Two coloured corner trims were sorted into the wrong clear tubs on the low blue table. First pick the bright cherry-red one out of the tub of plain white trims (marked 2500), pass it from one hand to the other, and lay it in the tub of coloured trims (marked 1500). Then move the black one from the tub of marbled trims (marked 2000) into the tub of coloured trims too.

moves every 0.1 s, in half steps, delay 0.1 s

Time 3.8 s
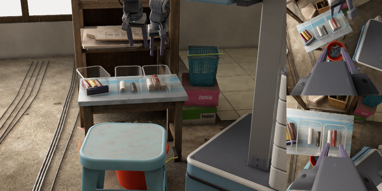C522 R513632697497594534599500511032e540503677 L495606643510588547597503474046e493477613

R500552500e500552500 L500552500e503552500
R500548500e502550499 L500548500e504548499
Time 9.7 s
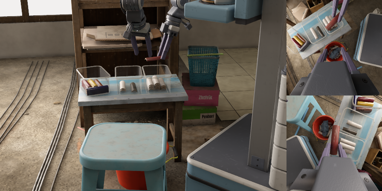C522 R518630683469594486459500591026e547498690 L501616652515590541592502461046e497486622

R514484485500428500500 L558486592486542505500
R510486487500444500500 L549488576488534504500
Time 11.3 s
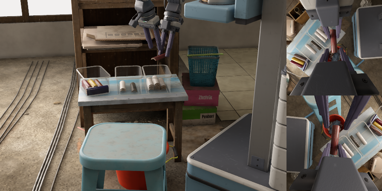C522 R520627681478594473422500563026e549495694 L512617671522594526578500437036e509485646

L512554516
L508540511
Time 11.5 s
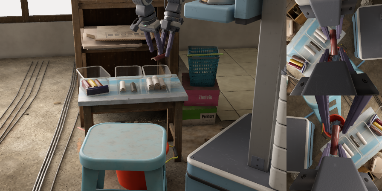C522 R520627681478594473422500563026e549495694 L513620672522594526577500437036e507489649

L506526508
hold
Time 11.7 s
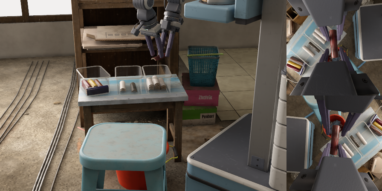C522 R520627680478594473422500563026e549495694 L514625673522594526577500437036e506492651

L501506502
hold
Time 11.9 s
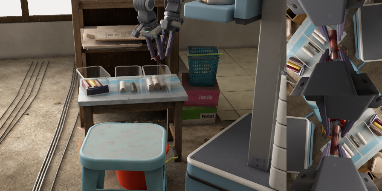C522 R520627680478594473422500563026e549495694 L514627673522594526577500437036e506494652

hold
hold
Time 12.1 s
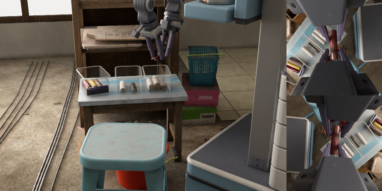C522 R520627680478594473422500563026e549495694 L514627674522594526577500437036e506494652

L500500500500502500485
hold
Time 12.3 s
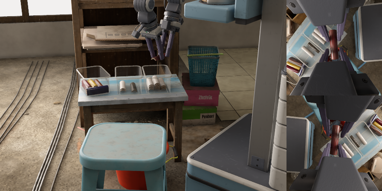C522 R520627681478594473422500563026e549495694 L514627674522594526577500437036e506494652

hold
L500500500500500500500
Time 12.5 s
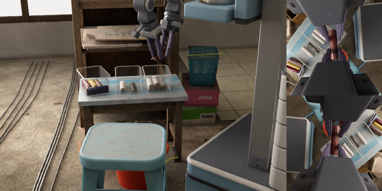C522 R520627681478594473422500563026e549495694 L514627674522594526577500436025e506494652

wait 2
R500500500500500500517
hold
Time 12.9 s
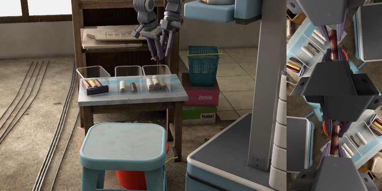C522 R520627681478594473422500563026e549495694 L514627674522594526577500436025e506494652

hold
hold
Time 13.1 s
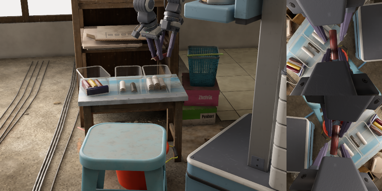C522 R520627681478594473422500563043e549495694 L514627674522594526577500436025e506494652

R500498500
R502490503
R505478506500500500503
R509462523500504500500 L492498503500496500500
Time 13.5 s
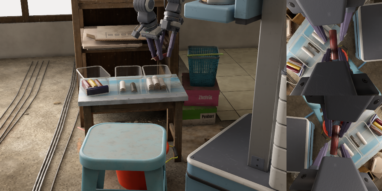C522 R520627681478594473422500563043e549495694 L514627674522594526577500436025e506494652

R514448539500508500510 L478500507500490500500
R517444560500514500500 L452502516500478500500
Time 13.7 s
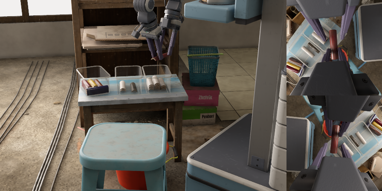C522 R520625681478594473422500563046e551493695 L514627674522594526577500436025e506494652

R516446573500518500505 L428504524500468500500
R513458568500518500500 L402506533500458500500
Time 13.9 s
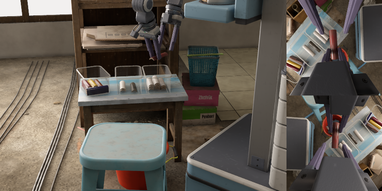C522 R522620686477594474425500566056e554489697 L511627674521594527580500440025e505494651

R509472556500516500500 L386510537500450500500
R506484535 L377514539500446500500
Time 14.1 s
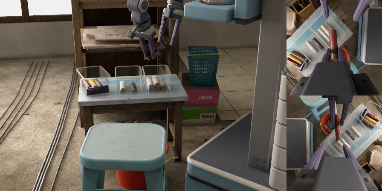C522 R523616692476594475428500570061e557485701 L504628677518594529586500449025e504496650

L373516540500444500500
L371520538500444500500
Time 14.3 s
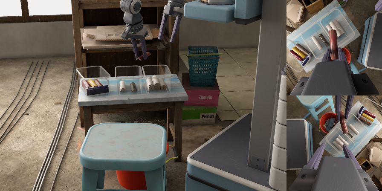C522 R523614695475594476431500572061e559484703 L497629679515594531591499458025e501498649

R500500503 L371524538501444502500
L371528538501444502500
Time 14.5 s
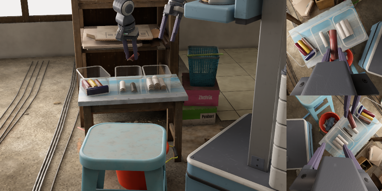C522 R524614696475594476431500573061e560484703 L484630683509594533597499477025e499501648

L371532538501444502500
L373534537500444500500
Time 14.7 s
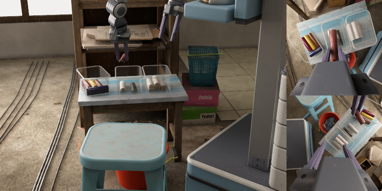C522 R523614696475594476431500573061e560484703 L474633686503594534600500492025e497506648

L377536536500444500500
L388536533500448500500
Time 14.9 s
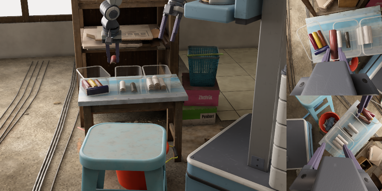C522 R523614697475594476431500573061e560484703 L463636689498594534600500507025e495511648

L401534528498454501500
L424528522500466503500
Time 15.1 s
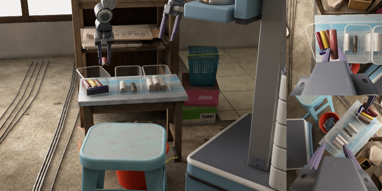C522 R523614697475594476431500573061e560484703 L454639692493594533598499522025e493518648

L446520515501476502500
L470512510501486502500
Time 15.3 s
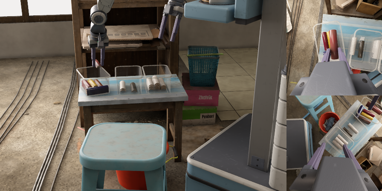C522 R523614696475594476431500573061e560484703 L447641693489594532595500532025e493524649

L484506505500492500500
hold
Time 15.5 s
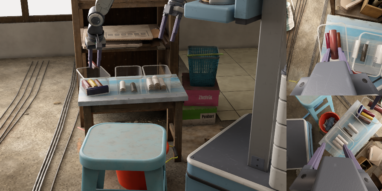C522 R523614696475594476431500573061e560484703 L444642694488594532593500536025e492527649

hold
hold
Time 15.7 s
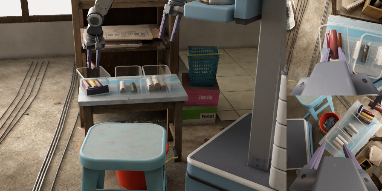C522 R523614696475594476431500573061e560484703 L443643695487594532593500538025e492528649

hold
hold
L500510503498500501500
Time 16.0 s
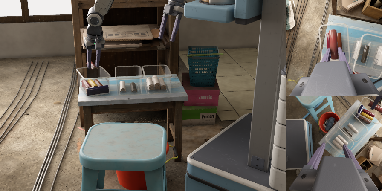C522 R523614696475594476431500573061e560484703 L443643695487594531592500538025e492528649

L501522504498500504500
L499544508496500508500
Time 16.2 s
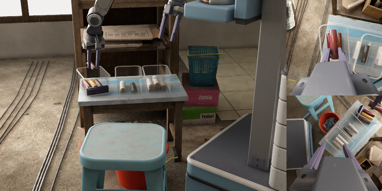C522 R523614696475594476431500573061e560484703 L443643695487594531592500538025e492528649

L497562510496500511500
L498574511494500512500
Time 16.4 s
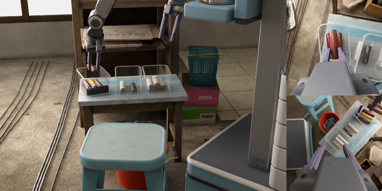C522 R523614696475594476431500573061e560484703 L443646695485594530592502538025e493530650

L497576510494500512500
L497566510494500509500
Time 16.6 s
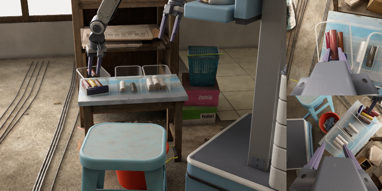C522 R523614696475594476431500573061e560484703 L442653696482594528592506538025e494536651

L498552507
L498536504
